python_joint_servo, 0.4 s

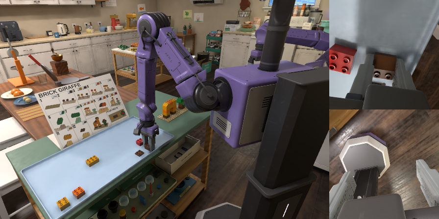R joints 155 70 51 129 79 119 -167, 355 -260 291, 0 0 -100, 0 -100 0, 94. L joints 149 20 -27 138 -7 -7 -79, 288 387 20, 0 0 -100, -83 -55 0, 31. Torso joints 688. Base. Camera -465 564 618, 84 -29 -46, -34 -94 -2
right.servo_j([2.705, 1.221, 0.899, 2.251, 1.384, 2.084, -2.914])
right.gripper.move(0.094)
left.servo_j([2.593, 0.344, -0.477, 2.402, -0.128, -0.123, -1.378])
left.gripper.move(0.031)
torso.move(0.688)
base.move(0.000, 0.000, 0.000)

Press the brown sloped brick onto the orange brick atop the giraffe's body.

right.servo_j([2.704, 1.220, 0.899, 2.249, 1.385, 2.083, -2.914])
left.servo_j([2.751, 0.257, -0.497, 2.434, -0.033, -0.288, -1.271])
left.gripper.move(0.021)
